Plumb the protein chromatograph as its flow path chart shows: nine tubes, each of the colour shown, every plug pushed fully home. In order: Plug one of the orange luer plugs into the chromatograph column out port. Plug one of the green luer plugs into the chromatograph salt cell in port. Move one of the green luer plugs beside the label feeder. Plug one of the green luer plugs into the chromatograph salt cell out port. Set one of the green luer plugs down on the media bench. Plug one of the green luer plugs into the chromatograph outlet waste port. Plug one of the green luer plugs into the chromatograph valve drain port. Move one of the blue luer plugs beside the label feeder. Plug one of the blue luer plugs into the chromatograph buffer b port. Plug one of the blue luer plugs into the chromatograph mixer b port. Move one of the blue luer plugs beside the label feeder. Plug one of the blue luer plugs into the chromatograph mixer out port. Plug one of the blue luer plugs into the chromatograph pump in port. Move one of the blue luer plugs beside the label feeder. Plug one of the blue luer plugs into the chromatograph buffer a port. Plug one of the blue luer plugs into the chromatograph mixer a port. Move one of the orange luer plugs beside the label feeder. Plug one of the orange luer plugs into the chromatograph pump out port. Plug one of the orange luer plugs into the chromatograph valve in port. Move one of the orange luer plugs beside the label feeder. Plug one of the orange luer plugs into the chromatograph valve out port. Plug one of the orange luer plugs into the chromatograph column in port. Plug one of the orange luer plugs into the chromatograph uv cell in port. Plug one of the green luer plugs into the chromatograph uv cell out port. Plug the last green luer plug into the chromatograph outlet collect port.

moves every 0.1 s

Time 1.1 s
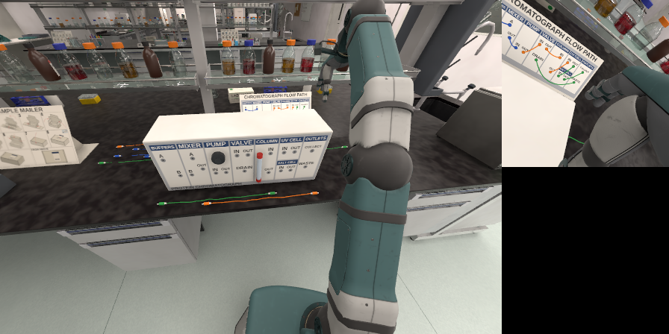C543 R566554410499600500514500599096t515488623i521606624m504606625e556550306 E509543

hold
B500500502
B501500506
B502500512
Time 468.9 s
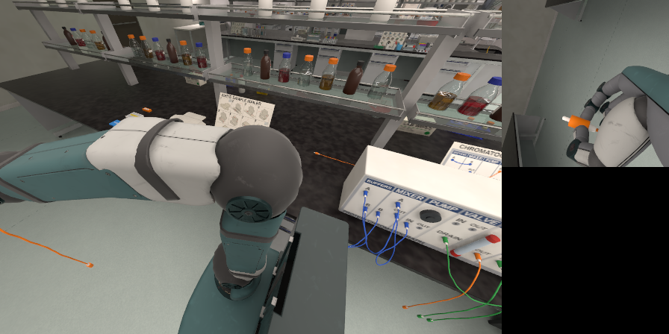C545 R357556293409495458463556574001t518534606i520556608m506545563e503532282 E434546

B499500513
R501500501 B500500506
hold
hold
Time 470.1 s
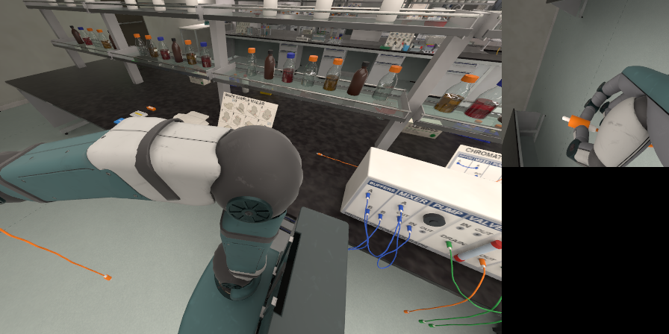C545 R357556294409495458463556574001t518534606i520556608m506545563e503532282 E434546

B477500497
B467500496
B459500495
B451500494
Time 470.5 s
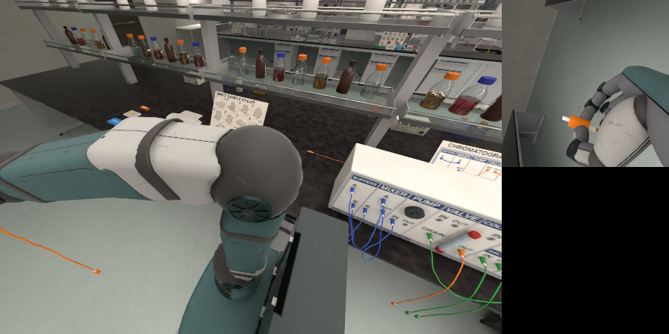C545 R357556294409495458463556574001t518534606i520556608m506545563e500532283 E434546

B444500492
B439500491
B435501490
B432501489
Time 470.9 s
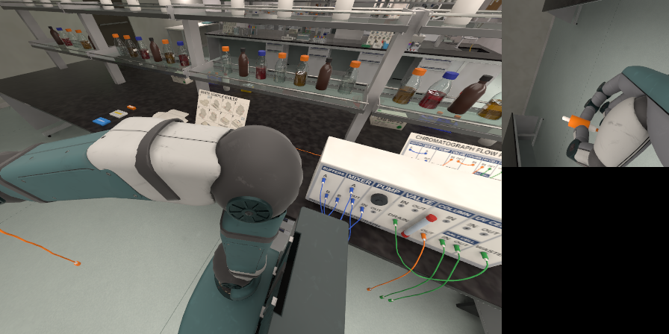C545 R357556294409495458463556574001t518534606i520556608m506545563e503532282 E434546

B430501491
B430500491
B431500491
B433501489
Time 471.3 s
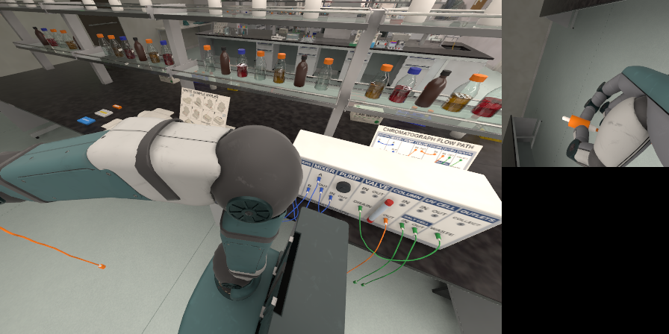C545 R357556294409495458463556574001t518534606i520556608m506545563e499532284 E434546

B437501489
B443500492
B450500494
B457500493
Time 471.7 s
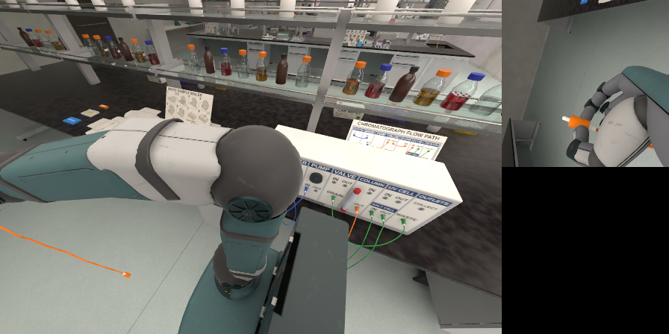C545 R357556294409495458463556574001t519534606i520556608m506545563e500532283 E434546

B465500494
B474500496
B484500497
B493500499
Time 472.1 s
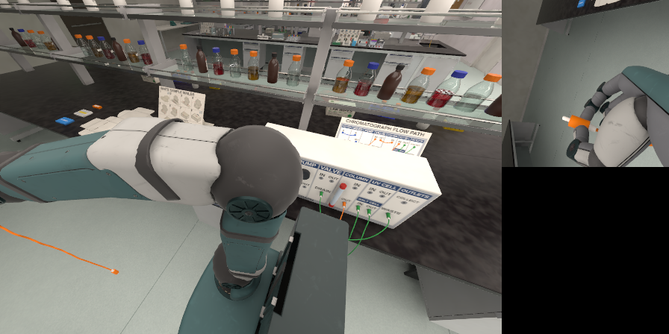C545 R357556294409495458463556574001t519534606i520556608m506545563e502532283 E434546

B495500500
B488500501
B478500501
B468500501
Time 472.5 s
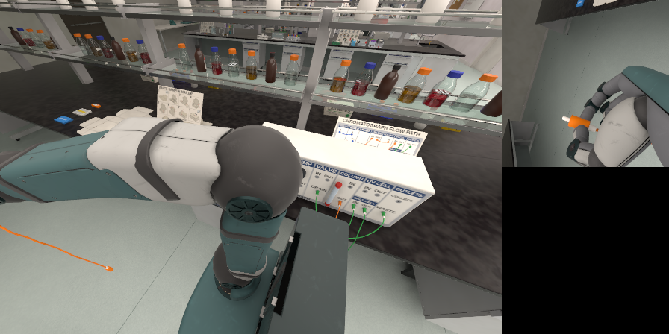C545 R357556294409495458463556574001t519534606i520556608m506545563e501532283 E434546

B460500501
B453500502
B446500502
B440500502
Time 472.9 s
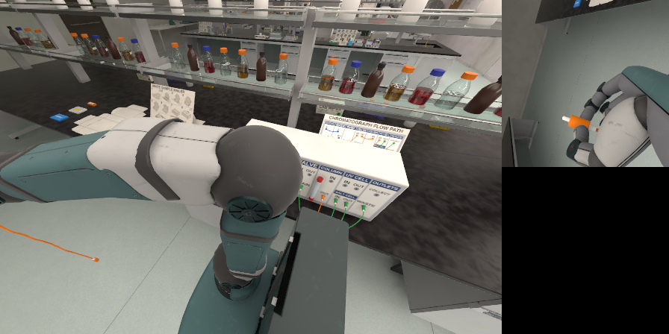C545 R357556294409495458463556574001t519534606i520556608m506545563e500532284 E434546

B435500502
B432500502
B430500502
B429500503
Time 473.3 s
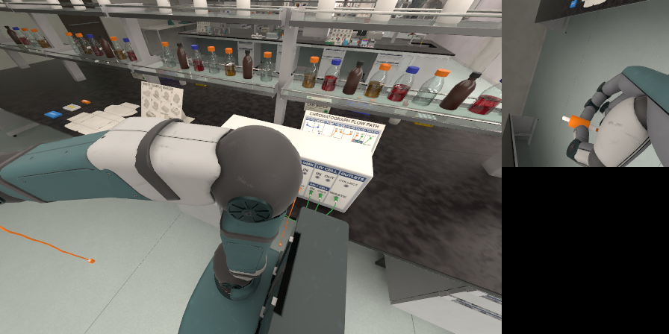C545 R357556294409495458463556574001t519534606i520556608m506545563e499532284 E434546

B430500503
B432500502
B435500502
B439500502
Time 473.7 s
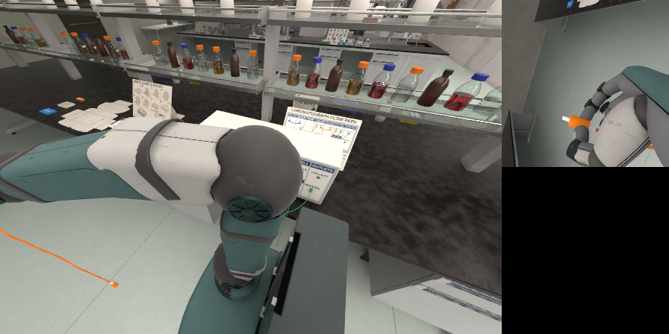C545 R357556294409495458463556574001t519534606i520556608m506545563e499532284 E434546

B445500502
B451500502
B459500501
B467500501
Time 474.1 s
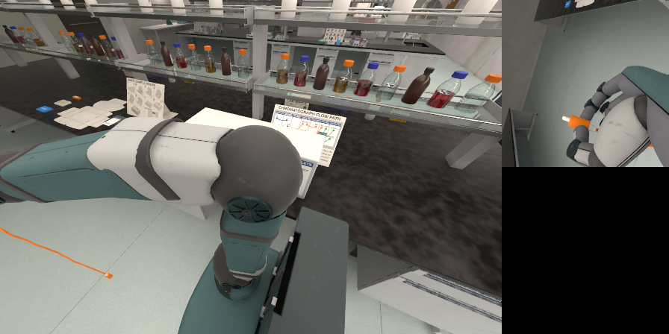C545 R357556294409495458463556574001t519534606i520556608m506545563e501532283 E434546

B476500501
B485500501
hold
hold
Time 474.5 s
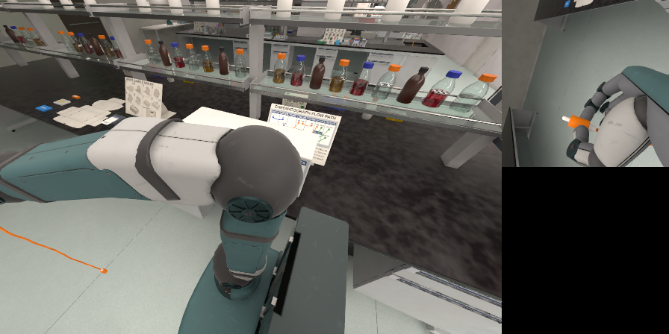C545 R357556294409495458463556574001t519534606i520556608m506545563e502532282 E434546

hold
hold
hold
hold
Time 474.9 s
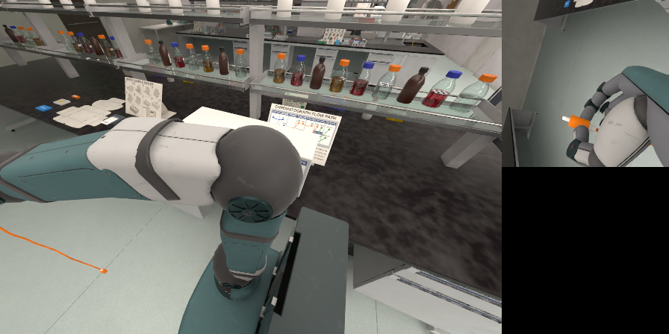C545 R357556294409495458463556574001t519534606i520556608m506545563e502532282 E434546

hold
hold
hold
hold
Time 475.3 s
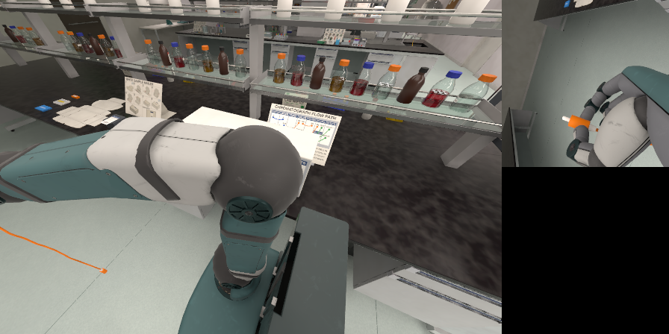C545 R357556294409495458463556574001t519534606i520556608m506545563e503532282 E434546

hold
hold
R504501512498503498500
R508502525496506496500
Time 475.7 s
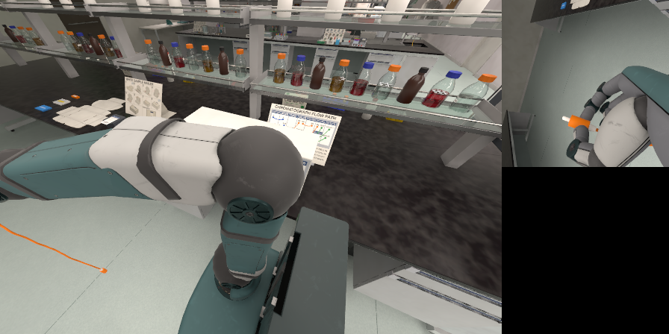C545 R358556297408496461466558574001t519534606i520556608m506545563e503532282 E434546

R511503537495510495500
R512504545494512494500t502510495
R515504549493513494500
R518504551493514494500t502511494i501490494
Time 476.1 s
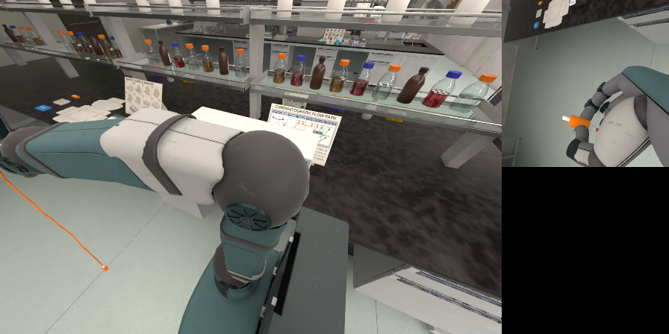C545 R363558316403501477484567572001t519535606i520557608m506545563e504532280 E434546

R521504551493514494500t502513493i501488493
R523504551493515494500t502515492i501487492
R525504550492515495500t502517490i501485490
R528505549492515495500t503518489i502484489
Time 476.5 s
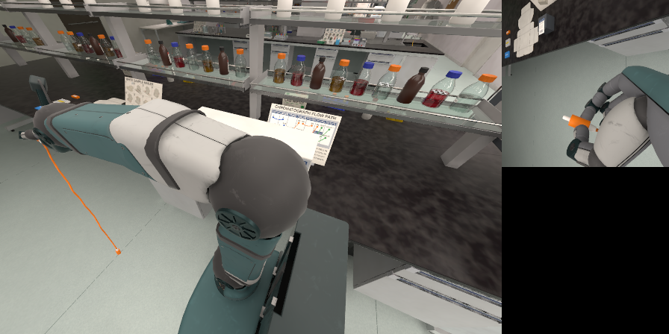C545 R373560336400507497503575566001t519535606i519557608m506545563e504532278 E434546

R531505548492515495500
R533504546492516495500
R536504544491516496500t502517490
R538504542491516496500
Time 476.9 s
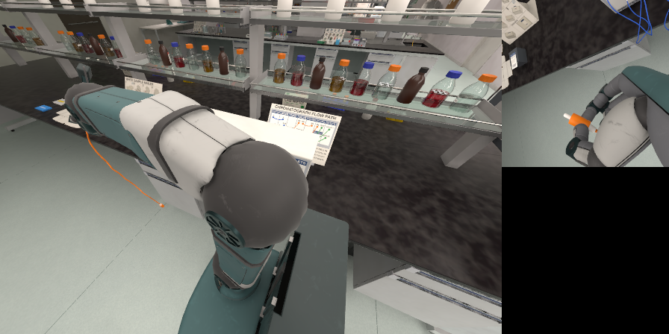C545 R386562355403514518522582553000t520535606i518557608m506545563e503532276 E434546

R540504540492516496500
R542505539491517497500
R544505535491517497500
R546505532491517497500
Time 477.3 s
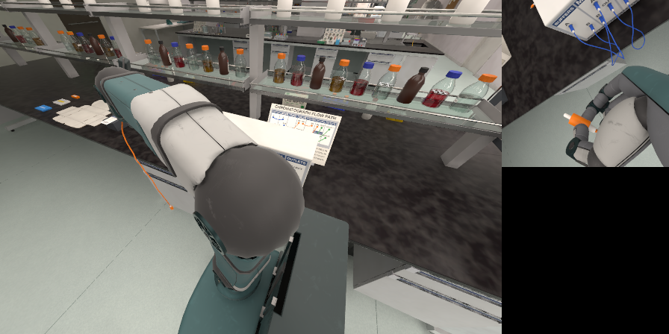C545 R403565370410522538536586535000t520535606i518557608m506545563e501532274 E434546

R547504530491517497500
R548504528491517497500
R549505525491517498500
R551505522492517498500
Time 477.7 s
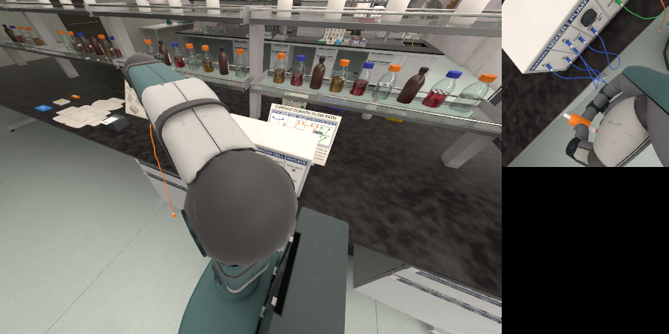C545 R423567381422531555545588514000t520535606i518557608m506545563e500532273 E434546

R551504521492517499500
R550505520491518499500
R550508518491518499500
R548514516493516499500
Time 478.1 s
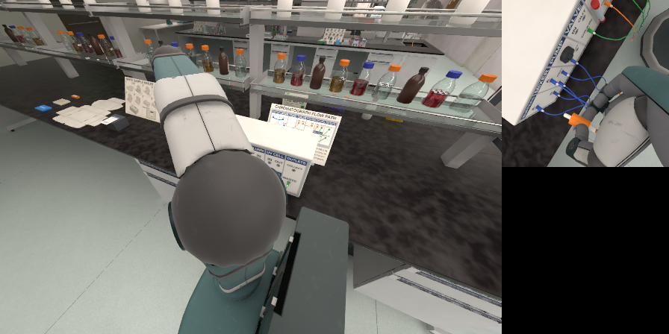C545 R441569388436538566546588494000t520535606i518557608m506545563e497532273 E434546

R537529510496512500500
R524544505500508501500
R514552502502504501500
R507554500503502501500t500517491
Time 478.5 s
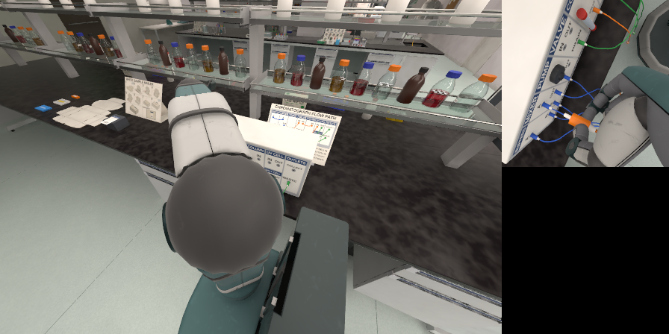C545 R452589391444538573544589487000t520535606i518557608m506545563e496532272 E434546

R504555500503501501500
R503556501503501501500
R503556501
R503555502501501500500
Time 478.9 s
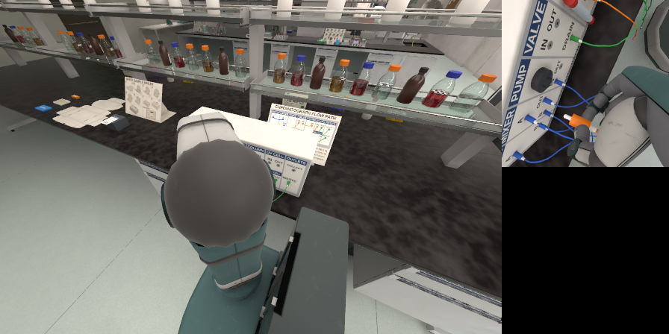C545 R453612392444535575542590490000t518536606i518557608m506545563e495532276 E434546

R503554503
R503554503
R503555503500501500500
R504555504499501500500
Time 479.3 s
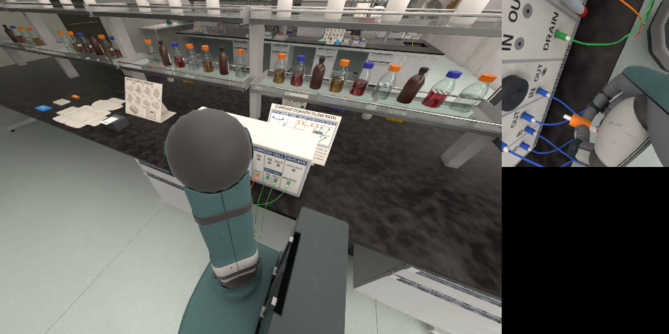C545 R454635393445534576542590490000t518535606i518557608m506545563e489532291 E434546

R505553507498502499500
R506551510496502499500
R508545517494503498500
R510538522492504497500
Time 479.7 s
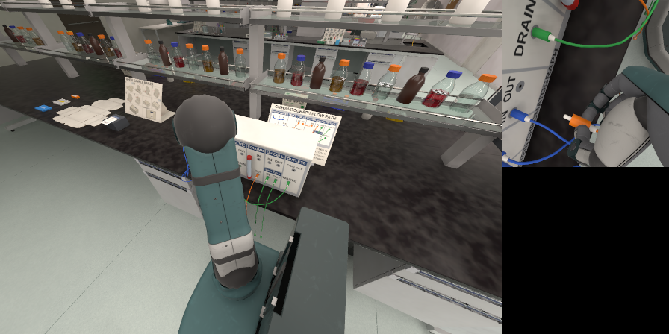C545 R457656399448541575544588482000t518535606i518557608m506545563e483537312 E434546

R510526521492504498500
R509516517493503498500
R505507509t501515491
R502503503t501511494i503488492m500501499
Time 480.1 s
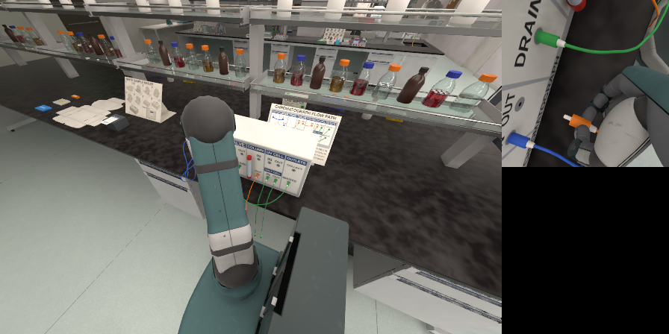C545 R459663404452548573545585474000t518535606i518557608m506545563e481541322 E434546

Rt501507497i502492495
R501499500
hold
Rt500508496
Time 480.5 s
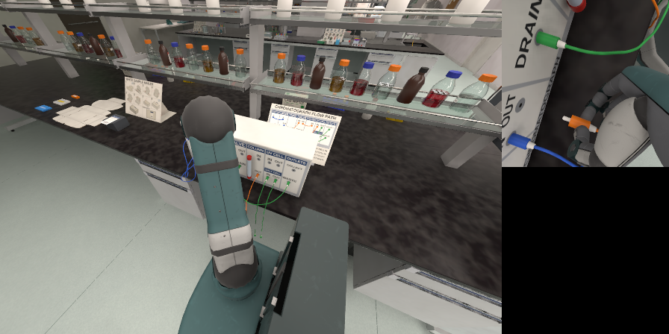C545 R459663405452548574545585474001t518535606i519556608m506546562e482541323 E434546

hold
hold
hold
hold
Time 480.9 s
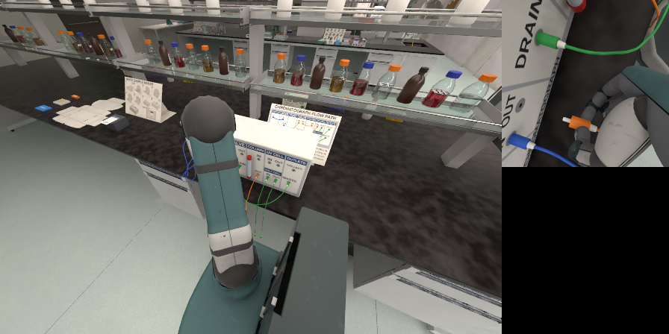C545 R459663405452548574545585474001t517535606i520556608m506546562e482541323 E434546

hold
hold
hold
hold
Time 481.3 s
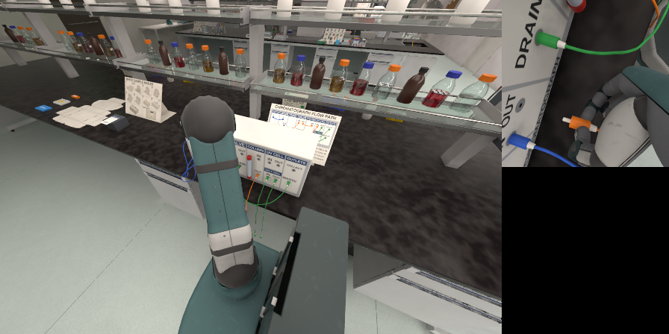C545 R459663405452548574545586474001t517535606i520556608m506546562e482541323 E434546

hold
hold
hold
hold
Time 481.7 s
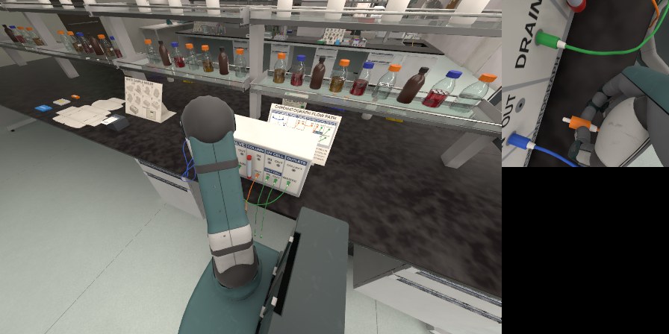C545 R459663405452548574545586474001t517535606i520556608m506546562e482541323 E434546

hold
hold
hold
hold
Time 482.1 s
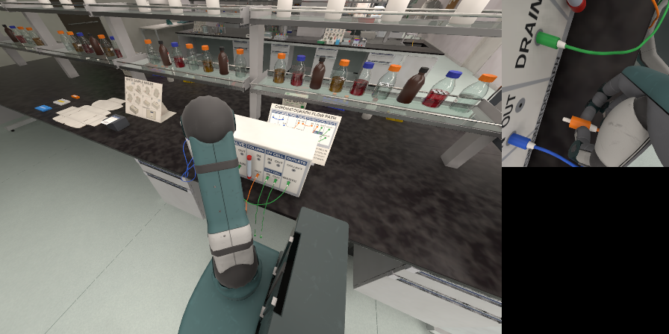C545 R459663405452548574545586474001t517535606i520556608m506546562e482541323 E434546

Rt502508496m500499501
hold
hold
hold
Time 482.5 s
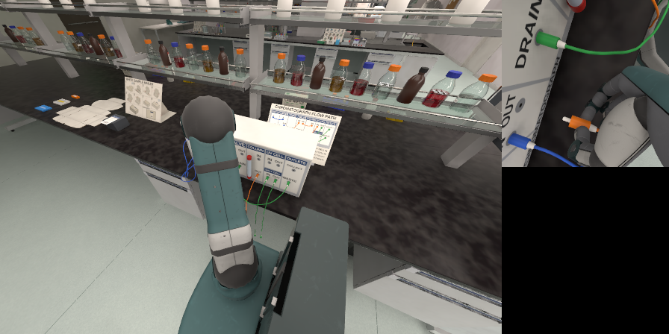C545 R459663405452548574545586474001t517534606i520556608m506545563e482541323 E434546

hold
hold
hold
hold
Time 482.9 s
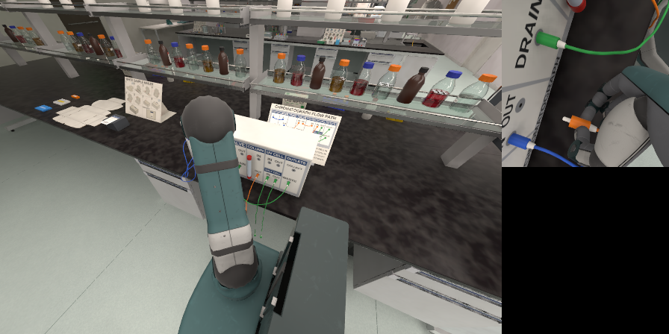C545 R459663405452548574545586474001t517534606i520556608m506545563e482541323 E434546

hold
hold
hold
hold
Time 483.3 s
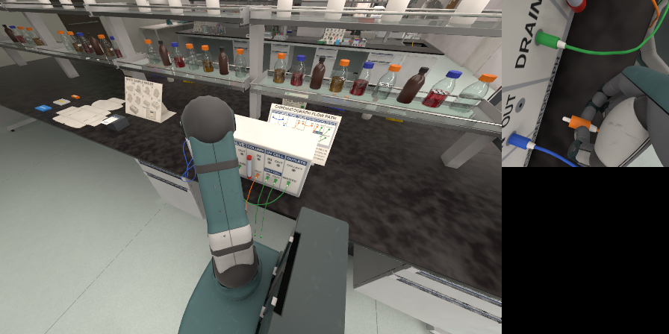C545 R459663405452548574545586474001t517534606i520556608m506545563e482541323 E434546

hold
hold
hold
R502500506499501500500
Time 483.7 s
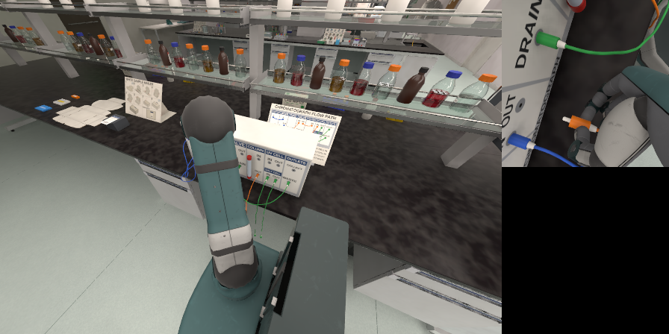C545 R459663405452548574545585474001t517534606i520556608m506545563e482541323 E434546

R504500513499502500500
R505500518499502500500
R505500518499502500500
R506500516499501499500
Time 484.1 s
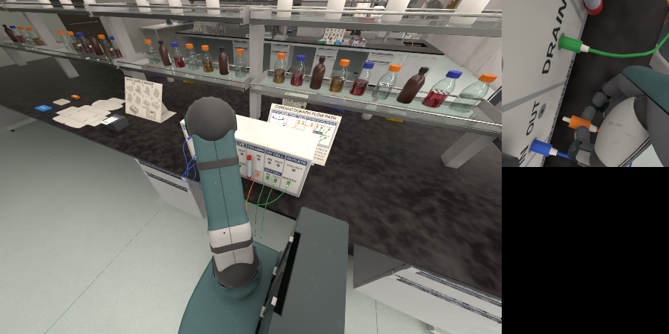C545 R461663412454549574544585471001t517534606i520556608m506545563e482543326 E434546

R506500514499501499500
R505499511
R503500508
R502500504t503508495i501493496
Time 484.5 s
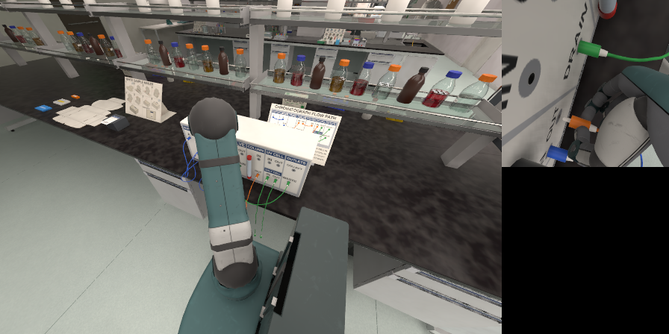C545 R463663416455550574545584470001t517534606i520556608m506545563e482545329 E434546

hold
hold
hold
hold
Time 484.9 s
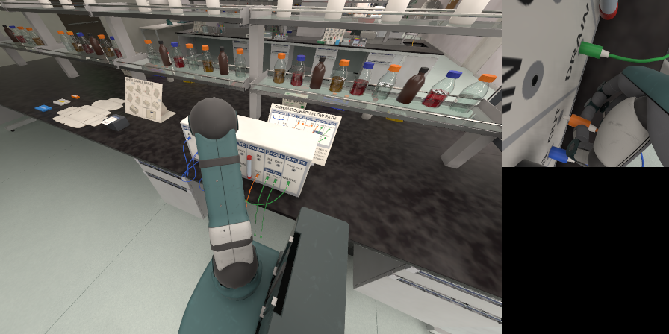C545 R463663416455550574545584470001t519535606i520557608m506545563e482545329 E434546

hold
hold
hold
R500500500500498499500
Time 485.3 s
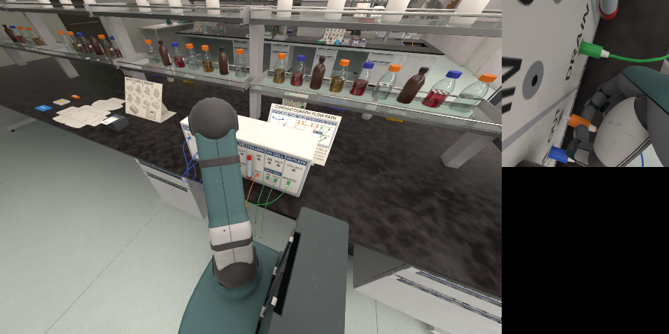C545 R463663416455550574545584471001t519535606i520557608m506545563e482545329 E434546

R500500500500496498500
R500500500500496498500
R499500499501496498500
hold
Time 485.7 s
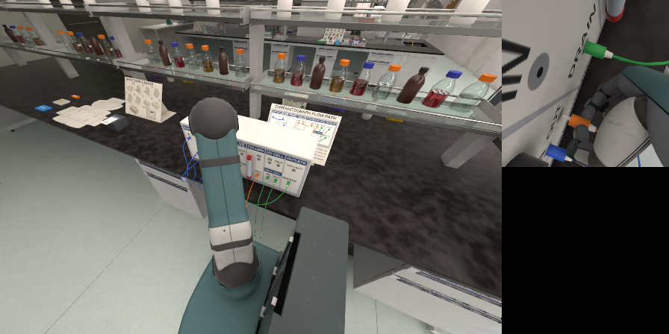C545 R463663416452551572549583474001t519535606i520557608m506545563e482545329 E434546

R500500500
hold
hold
hold
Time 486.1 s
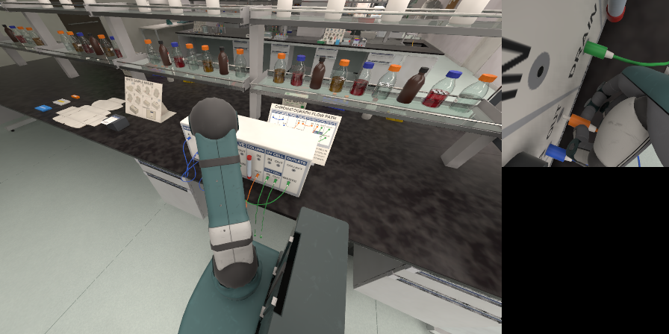C545 R463663416452551572549583474001t519535606i520557608m506545563e482545329 E434546

R501499501
R502499503
R502500504
R501500503t500508497i500492496
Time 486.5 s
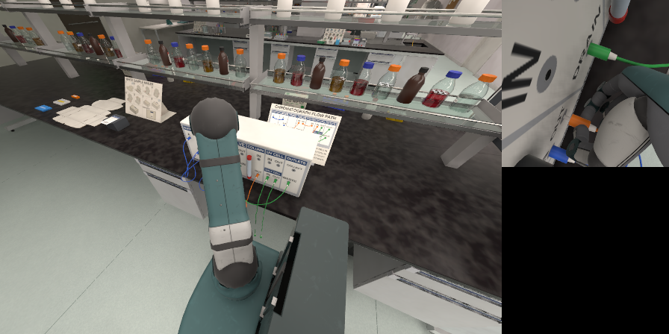C545 R464663417452551572550583474001t519535606i520557608m506545563e483545329 E434546

hold
Rt501510496i501490495
R500500501t501509496i501491495
hold
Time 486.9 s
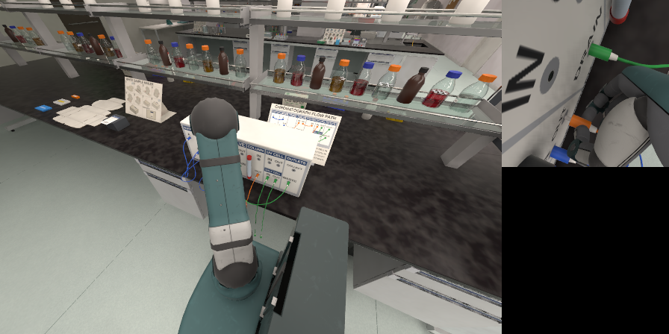C545 R464663417452551572549583474001t518535606i518557608m506545563e483545330 E434546

Rt502511494i502489493
R500500502t502513493i503487492
R501499503502500500500t502515492i503486491
R501499505504501501500t502517491i503484490
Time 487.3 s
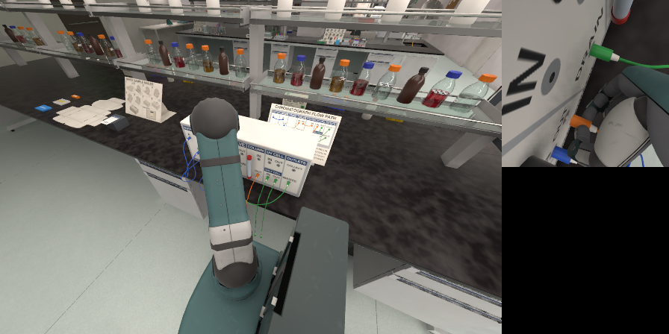C545 R464663418452550572549583475001t518535606i519557608m506545563e483545330 E434546

R501500505504501501500t503517490i504484489
R502499506503501501500
R502499507
R502499508
